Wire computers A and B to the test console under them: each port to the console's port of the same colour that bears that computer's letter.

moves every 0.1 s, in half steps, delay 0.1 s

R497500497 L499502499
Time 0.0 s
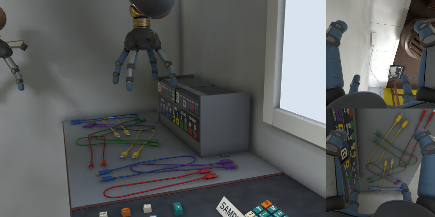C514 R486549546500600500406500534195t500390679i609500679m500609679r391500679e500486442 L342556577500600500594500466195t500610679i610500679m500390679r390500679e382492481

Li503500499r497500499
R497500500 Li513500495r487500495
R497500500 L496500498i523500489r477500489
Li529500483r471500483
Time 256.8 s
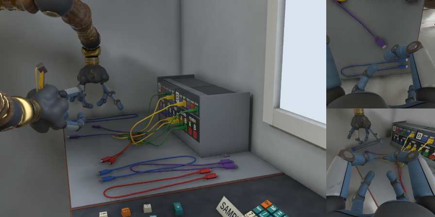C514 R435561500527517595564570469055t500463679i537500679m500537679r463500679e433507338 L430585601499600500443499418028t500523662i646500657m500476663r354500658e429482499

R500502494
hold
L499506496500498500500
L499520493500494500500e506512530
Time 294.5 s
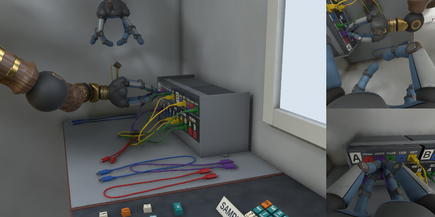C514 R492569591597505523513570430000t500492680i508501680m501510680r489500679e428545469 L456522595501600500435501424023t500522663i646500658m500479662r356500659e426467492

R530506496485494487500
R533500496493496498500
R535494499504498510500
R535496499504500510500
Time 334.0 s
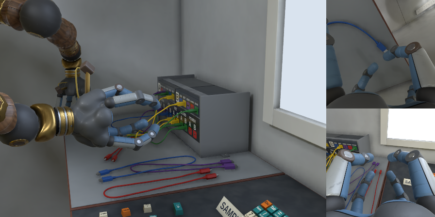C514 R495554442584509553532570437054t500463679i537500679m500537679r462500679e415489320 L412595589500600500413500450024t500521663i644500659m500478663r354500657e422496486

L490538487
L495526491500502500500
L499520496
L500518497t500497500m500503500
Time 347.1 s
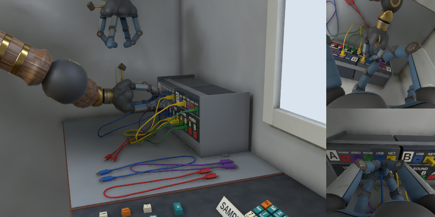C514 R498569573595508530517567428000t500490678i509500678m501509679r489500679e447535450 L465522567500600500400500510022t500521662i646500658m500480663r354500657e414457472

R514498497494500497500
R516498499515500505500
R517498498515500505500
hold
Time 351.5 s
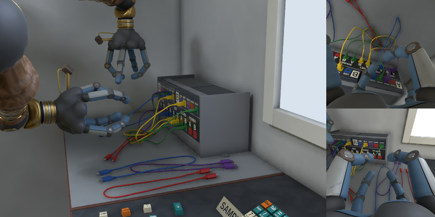C514 R474559479585509552532570437055t500463679i537500679m500537679r463500679e448504355 L471550558500600500400500510022t500521662i646500658m500480663r354500657e414472468

R557488392
R562488397
R559488411e446456441
R550490425e424500429
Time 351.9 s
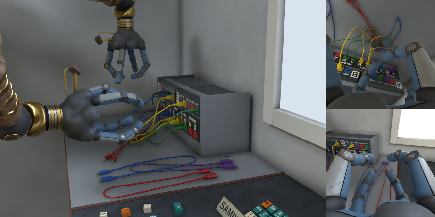C514 R486556456584509554533571437055t500463679i537500679m500537679r463500679e438483338 L471550558500600500400500510022t500521662i646500658m500480663r354500657e414472468

R535494441e432520443
R523496461e451524464
R513498479
hold
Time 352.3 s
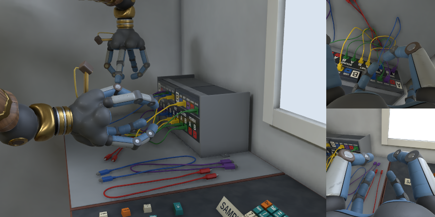C514 R495554443584509553533570437055t500463679i537500679m500537679r463500679e421484323 L471550558500600500400500510022t500521662i646500658m500480663r354500657e414471468

hold
hold
hold
hold
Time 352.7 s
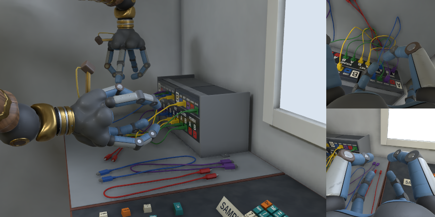C514 R495554443584509553533570437055t500463679i537500679m500537679r463500679e420484323 L471550558500600500400500510022t500521662i646500658m500480663r354500657e414471468

L499498496
hold
hold
hold
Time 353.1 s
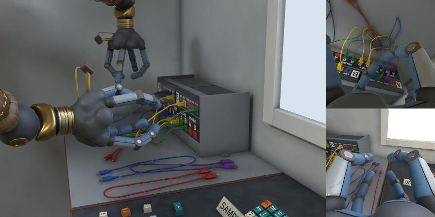C514 R495554442584509553533570437055t500463679i537500679m500537679r463500679e420484322 L471549558500600500400500510022t500521662i646500658m500480663r354500657e414471468

L498506480
L495512460
L493520438500498500500
L492526416e474510464
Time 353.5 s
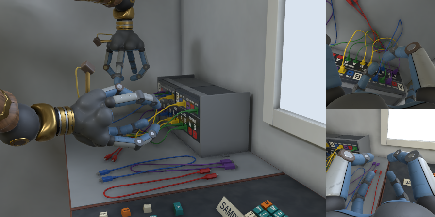C514 R495554443584509553533570437055t500463679i537500679m500537679r463500679e420484323 L471551553500600500400500509022t500521662i646500658m500480663r354500657e412472465

L491534398e461510451
L490538385500498500500e454516447
L490540380e450522445
L488542381e450516451
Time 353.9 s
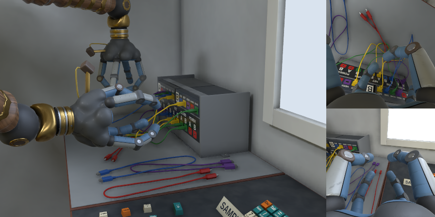C514 R495554442584509553533570437055t500463679i537500679m500537679r463500679e420484322 L469558530500600500400500508022t500521662i646500658m500480663r354500657e402475452

R497502497e515500510 L490554388500500500500e453522459
Re510502507 L492566402500498500500e465532470
L494580433e483536488
R500502497 L495584466
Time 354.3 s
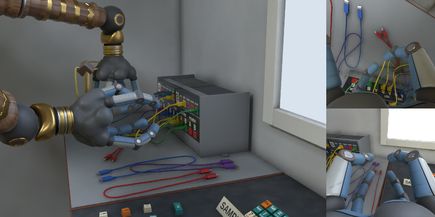C514 R495554442584509553533570437055t500463679i537500679m500537679r463500679e420484322 L467571508500600500400500507022t500521662i646500658m500480663r354500657e389481441

L497568489
L499546496
L499524499
hold
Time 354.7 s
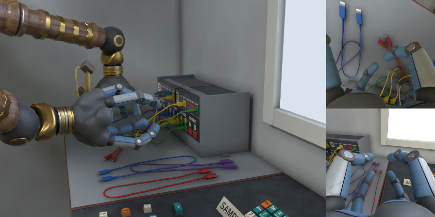C514 R495554443584509553533570437055t500463679i537500679m500537679r463500679e420485322 L466584506500600500400500507022t500521662i646500658m500480663r354500657e387489440

hold
hold
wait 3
L500502500
hold
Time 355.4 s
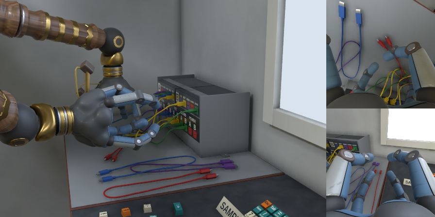C514 R495554442584509553533570437055t500463679i537500679m500537679r463500679e420485322 L466584506500600500400500507022t500521662i646500658m500480663r354500657e387490440

hold
hold
L500486497
L499470499
L493452504501496501500e508468503
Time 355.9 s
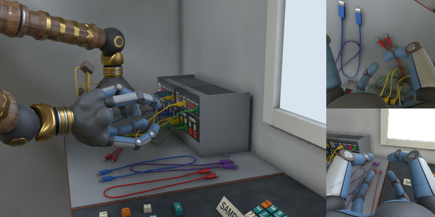C514 R495554442584509553533570437055t500463679i537500679m500537679r463500679e420485322 L467583506500600500400500507022t500521662i646500658m500480663r354500657e387489440

L484444518504492502500e510464504
L465460545508480500500e506482503
L445484570513470502500e504506504
L437498582514464503500e513514510
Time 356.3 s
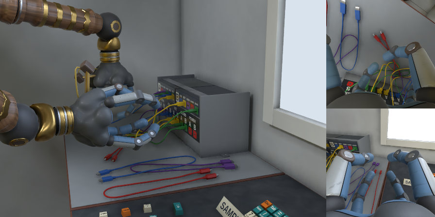C514 R495554442584509553533570437055t500463679i537500679m500537679r463500679e420485322 L463573511500600503400500499022t500521662i646500658m500480663r354500657e386484439

L439508584514464503500e517522515
L449540568514470503500e517540517
L465564547510480502500e515548519
L480580522507490502500e514554520
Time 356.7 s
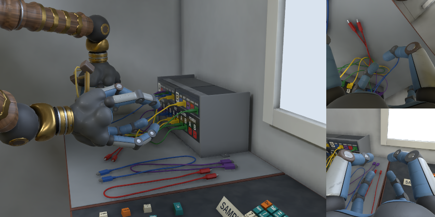C514 R495554442584509553533570437055t500463679i537500679m500537679r463500679e420484322 L451574528497599511403500476022t500521662i646500658m500480663r354500657e387489440

L493574507e512544519
L497558497500500500500
L497542497
L500534497
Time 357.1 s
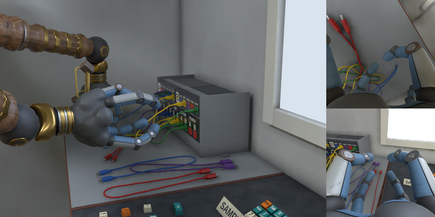C514 R495554442584509553533570437055t500463679i537500679m500537679r463500679e420484322 L448591533495599514405499469022t500521662i646500658m500480663r354500657e387498442

L500532497
L500532497
L500528497
L499524499
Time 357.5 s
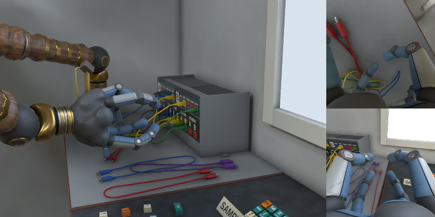C514 R495554442584509553533570437055t500463679i537500679m500537679r463500679e420485322 L448599533495599514405500469022t500521662i646500658m500480663r354500657e387503443

L499520499
L501512510
L501504524e528504523
L495500532e532498525
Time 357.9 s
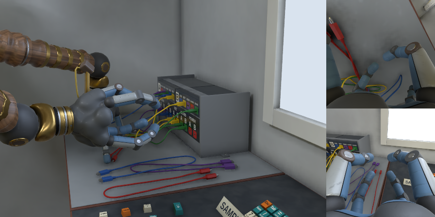C514 R495554442584509553533570437055t500463679i537500679m500537679r463500679e420484322 L448603534495599514405500469022t500521662i646500657m500480663r354500657e387506444

L485500534
L472500529
L466498522
L473480512
